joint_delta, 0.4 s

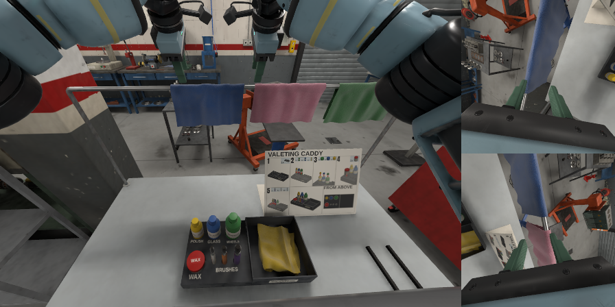R joints 124 11 -84 52 -97 93 -49, 620 -111 1363, 50 -1 -87, 87 0 50, 46. L joints 127 11 -90 51 89 -90 130, 622 112 1363, 49 0 -87, -87 0 -49, 45. Torso joints 516. Base. Camera 101 -3 1454, 79 -4 -62, -5 -100 0

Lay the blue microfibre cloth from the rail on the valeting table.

R500503500504500500501500 L501499500501500499502500 B524538500
